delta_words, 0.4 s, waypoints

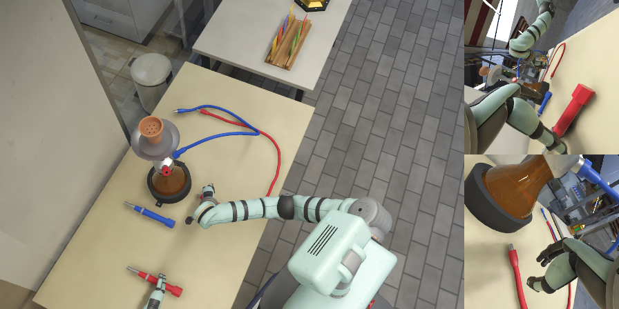R -74 1425 550, 17 97 16, -12 -14 98, 30, tips 13 18 104, 18 61 105, 4 61 106. L -251 1425 212, -19 85 49, -37 41 -84, 81, tips 13 10 103, 18 -89 104, 3 -90 105. Base. Camera 2260, 0 89 46, 100 0 0

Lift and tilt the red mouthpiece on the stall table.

R left 3 down 8 away 7 tipnear 5 cw 23 tipleft 10 close 1t500500500i500501500m500500500 L right 0t500500500i500500500m500500500 B500500500
